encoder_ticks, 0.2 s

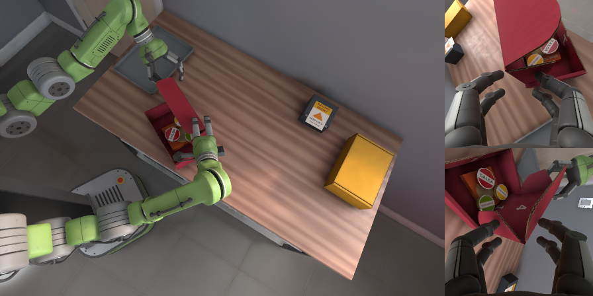R joints 14 5 70 49 104 -132 -9, 602 -120 223, 29 75 -59, 23 55 80, 64, tips 18 -39 146, 18 41 146, -18 40 147, -18 -40 147. L joints 9 12 83 20 88 -131 33, 615 120 189, 19 -61 -77, -90 20 -38, 50, tips 18 33 147, 18 -33 147, -18 -33 147, -18 33 147. Torso joints 658. Base. Camera 470 -377 947, 21 23 -95, 86 -51 7
2206,2109,2850,2603,3226,551,1950,64,18,-39,146,18,41,146,-18,40,147,-18,-40,147,2150,2182,2989,2279,3050,563,2425,50,18,33,147,18,-33,147,-18,-33,147,-18,33,147,658,0,0,2048

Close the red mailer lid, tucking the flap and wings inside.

2207,2049,2862,2656,3237,542,1899,65,18,-40,147,18,40,146,-18,41,147,-18,-40,146,2147,2092,3031,2332,3038,584,2406,50,19,33,147,18,-34,147,-18,-32,147,-18,32,147,658,0,0,2048
